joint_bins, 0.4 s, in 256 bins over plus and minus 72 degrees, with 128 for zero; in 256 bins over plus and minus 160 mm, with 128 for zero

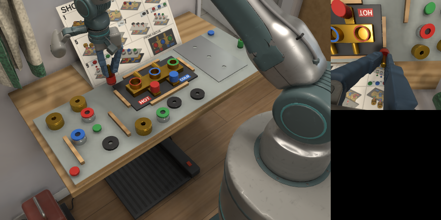R joints -17 45 88 0 46 32, 627 177 108, 1 0 -100, 27 96 0, 10. Torso joints 185. Camera -152 469 773, 57 -38 -73, -58 -81 -4

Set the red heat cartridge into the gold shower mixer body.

135 113 149 129 122 95 0 128
